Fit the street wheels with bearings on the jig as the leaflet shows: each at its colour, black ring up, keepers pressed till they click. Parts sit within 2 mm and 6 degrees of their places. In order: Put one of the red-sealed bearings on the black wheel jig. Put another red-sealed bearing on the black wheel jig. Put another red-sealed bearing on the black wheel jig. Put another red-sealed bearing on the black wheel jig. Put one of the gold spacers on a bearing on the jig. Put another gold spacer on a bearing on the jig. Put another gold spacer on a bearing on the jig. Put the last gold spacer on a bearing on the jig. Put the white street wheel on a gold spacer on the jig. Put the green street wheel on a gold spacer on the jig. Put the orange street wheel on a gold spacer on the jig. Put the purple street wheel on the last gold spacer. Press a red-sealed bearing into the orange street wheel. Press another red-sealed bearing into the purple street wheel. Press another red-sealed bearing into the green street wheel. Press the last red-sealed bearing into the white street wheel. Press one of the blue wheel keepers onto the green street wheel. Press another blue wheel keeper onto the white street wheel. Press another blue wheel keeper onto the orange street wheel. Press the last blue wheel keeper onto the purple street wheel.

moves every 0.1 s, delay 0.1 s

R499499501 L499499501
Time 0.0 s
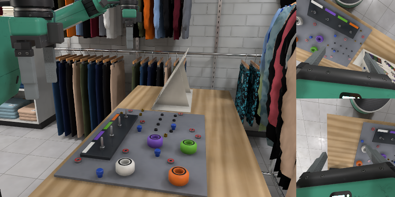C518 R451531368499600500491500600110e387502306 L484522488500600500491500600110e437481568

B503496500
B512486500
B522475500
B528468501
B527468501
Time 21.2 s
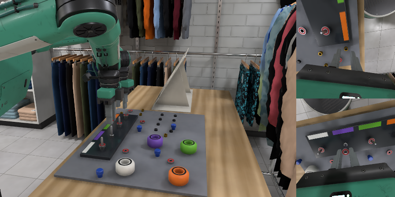C518 R470585453500600500522500598021e473491368 L472593515500600500413500550027e428514594

hold
hold
hold
R500507499
R500515499 L500500499
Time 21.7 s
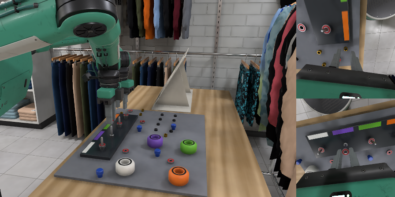C518 R470585453500600500522500598021e473491368 L472593515500600500411500546027e428514594

R500521499e504511507 L500507499e505500498
R500522499 L499515499
R500519499 L498516499
R499513499 L498514499
R499507499 L499508499
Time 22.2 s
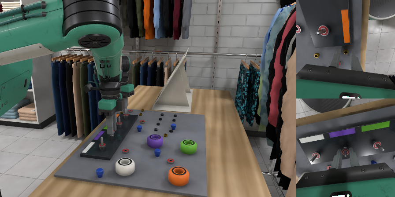C518 R470595453500600500522500598021e475496370 L472599515500600500411500546027e429515593

hold
hold
hold
R499499499500500500510 L499498499500500500473
hold
hold
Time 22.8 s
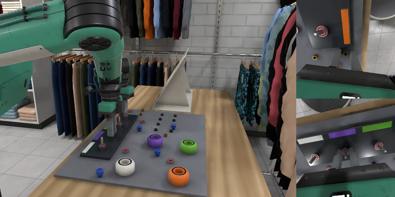C518 R470596453500600500522500598029e475497371 L472600515500600500411500546016e429516593

hold
R501496500 L499498500
R504491500 L499496500500501500500
R516489502 L500492498500505500500
R534491504 L500487496500510500500
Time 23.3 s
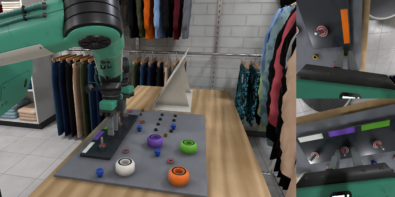C518 R471594453500600500522500598031e475496371 L472599515500600500412500547012e429516593

R547495505500500500496 L502484493501514500500
R554497506e503507507 L504482488501516500500
R555498507 L505481483500517500500
R556498508 L506481480500518500500
R553499507 L506483480500518500500
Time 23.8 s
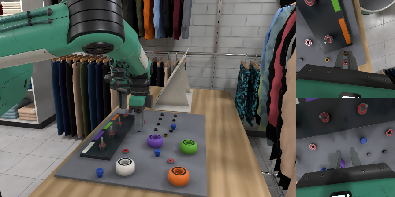C518 R497593456499600500522500598027e476499373 L474591510500600500428500569012e432512590

R550499506 L507484479500518500500e517491483
R539501505 L507486480500518500500e515491485
R526504503 L506488482500519500500
R513505501 L504491485500518500500
R505502500 L504493487500517499500
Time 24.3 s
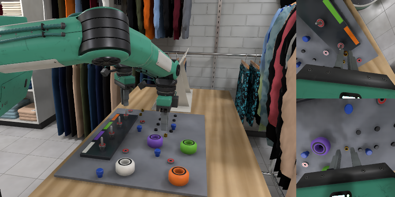C518 R518594459499600500522500598027e478506381 L478584500500600500457500590012e440508582

R500500500 L503497490500516499500
L501500493500515500500
L500501497500511500500
hold
L499500500500501500500
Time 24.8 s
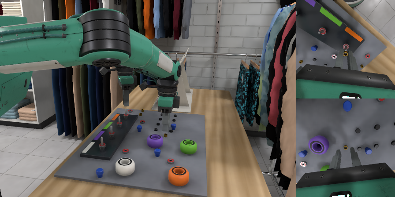C518 R519594459500600500522500598027e478507381 L479584497500600500478500597012e442508580

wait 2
L499499499500500500500
L499500499
L499505499
R499501499 L498512500
R499508499 L499517500
R499515499 L499519500
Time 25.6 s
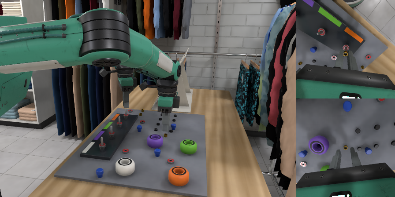C518 R519594459500600500522500598027e478507381 L479586497500600500478500598012e442510580

R499516500 L499516499e504506496
R499513500 L499511499
R499507499 L499505499
hold
R500499499
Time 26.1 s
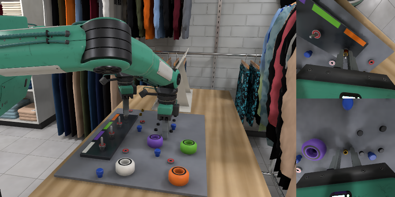C518 R518602459500600500522500598027e479511382 L479594497500600500478500598012e443513579

hold
R499499499500500500473 L500499499500500500510
hold
L499499500
hold
R499498500 L499497499
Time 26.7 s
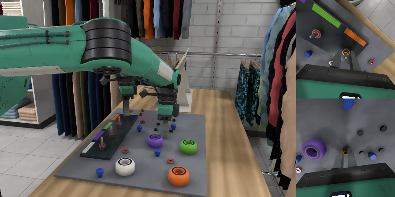C518 R519602459500600500522500598012e479511382 L479594497500600500478500598022e443513579

R498491499 L499489499500501500500
R496483498 L499480499500502500500
R487477493 L500474501500505500500
R476477487e495479482 L502474504500509500500
R466479481 L509485516500511500500
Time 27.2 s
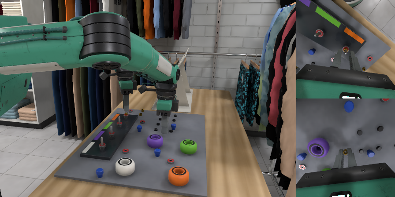C518 R517596458500600500522500598012e478507379 L479587497500600500482500598022e442510580

R458484478 L517498530500512500500
R455489476 L523509540500513500500
R454491475 L526514544501513500505e487508514
R453491475 L525515543501512500500e490507510
R453491475 L522514539501512499500e492508508
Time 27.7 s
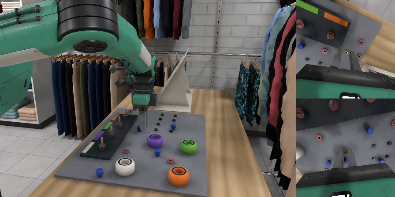C518 R494588446500600500522500598012e472495361 L490588515500600500506500600027e435511588

R453492474 L516513527500511499500e495508505
R454491475 L509511516500510499500
R457493477e488491479 L503506506
R462494480 L501500501501502500500
R473499486
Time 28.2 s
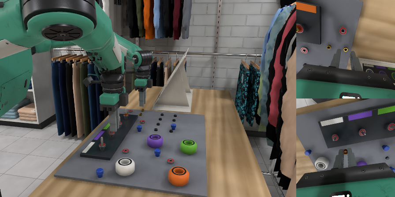C518 R473584435500600500522500598012e467490350 L496593525500600500521500598027e433514590

R484503491
R493503496
hold
L499499500
hold
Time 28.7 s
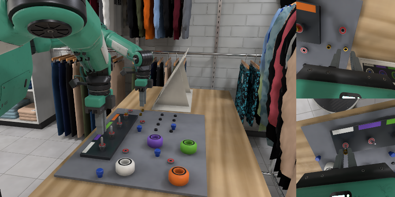C518 R465584431500600500522500598012e465490347 L496593525500600500521500598027e433514589

hold
hold
R499500500
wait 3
R499506500
R499513499 L499500499
R500518499 L499508499
R500519499 L499515499
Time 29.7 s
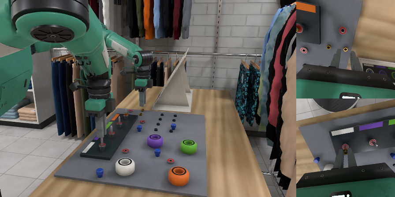C518 R465588431499600500522500598012e466491347 L496593525500600500521500598027e433514589

R499516500500500499500 L499517499
R499512500 L499514500
Re502502503 L499507500
hold
hold
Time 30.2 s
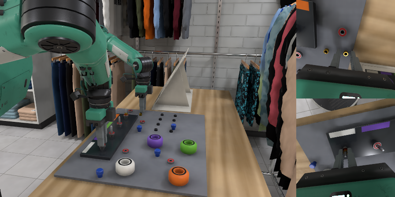C518 R465595431500600500522500598012e468495349 L496600525500600500521500598027e434517589

hold
R499500500500500500510 L499499500500500500473
hold
hold
R499499499
R499494499 L499494499
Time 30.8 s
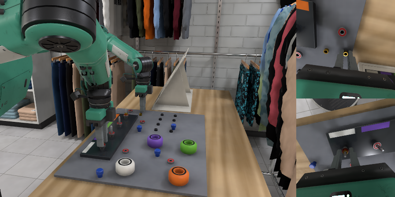C518 R465595431500600500522500598022e468495349 L496600525500600500521500598012e434517589

R499485499 L498485498
R500477499 L496476491
R500472497 L491471481
R506477490e489488486 L487472469
R517487477e486495476 L482478459
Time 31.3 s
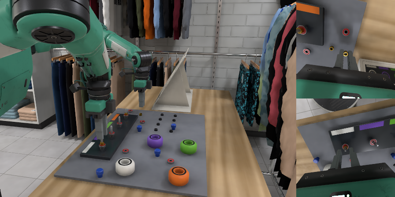C518 R465586431500600500522500598022e465491347 L495592521500600500521500598012e434514589

R527498465e483505467 L479484451
R532504457e481510464 L478489448e522492477
R532507457500500500540e482511467 L477492447e523493474
R529507460500500500540e484511473 L477492447499500500500e524494471
R523507469500500500540 L477494449e524496469
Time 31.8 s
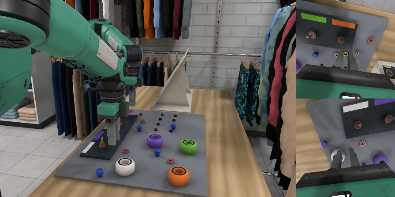C518 R478585413500600500522500598022e456492331 L484584497500600501521499598012e443509578

R515508480499500499540 L478495453
R508506490499500499540 L483497462
R502503497500500500523 L488502475
R500500500500500500500 L493504488
L496502496
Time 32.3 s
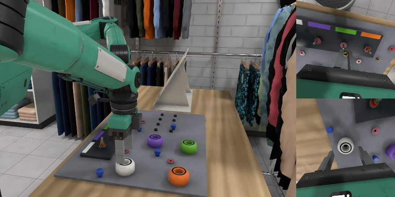C518 R486589403500600500522500598068e453496325 L475583476500600500521500598012e453507564

hold
hold
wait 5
R499498501 L499499502
hold
hold
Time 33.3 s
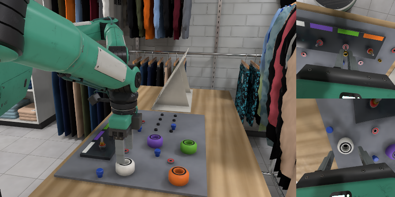C518 R486589404500600500522500598068e453496325 L474584475500600500521500598012e454508564

L499500501
hold
L499501500
L499505500
L499512500
L499517501
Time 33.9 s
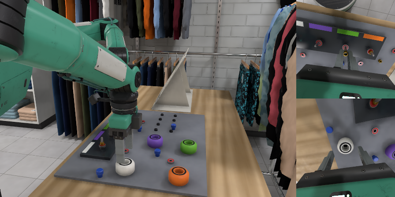C518 R486589404500600500522500598068e453496325 L474585475500600500521500598012e454508564

L500519500
L499516500
L499512501
L499506501
hold
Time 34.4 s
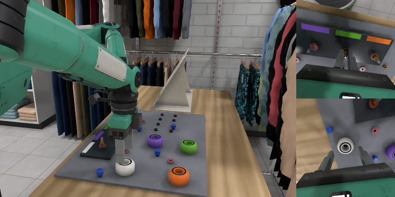C518 R486589404500600500522500598068e453496325 L474594475500600500521500598012e455514563

hold
L499499500500500500510
hold
hold
hold
L499495501
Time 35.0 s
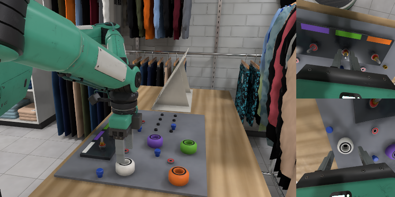C518 R486589404500600500522500598068e453496325 L474594475500600500521500598022e455514563

L499486501
L499477501500497500500e498486501
L500472502500494500500e497482501
L504477510500492500500
L511488523500490500500
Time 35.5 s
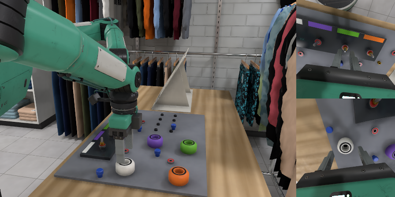C518 R486589404500600500522500598068e453496325 L475584476500600500516500599022e454508564

R499499501 L518498536500489500500
L522505545500489500500
L523509548500490500505
L524510549500490500500
L523510546500489499500
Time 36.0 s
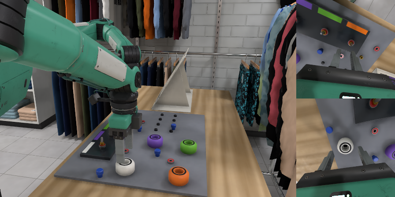C518 R486589404500600500522500598068e453496325 L485586496500600500497500600027e446509576

L521512542501489499500e487506515
L515514531501491500500e493505508
L509514518500492500500
L503511508500493500500
hold
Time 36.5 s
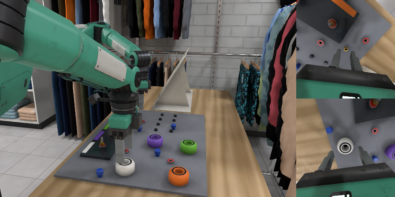C518 R486589404500600500522500598068e453496325 L494593512499600500480500598027e439513584

L499500500
hold
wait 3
L499499499
hold
hold
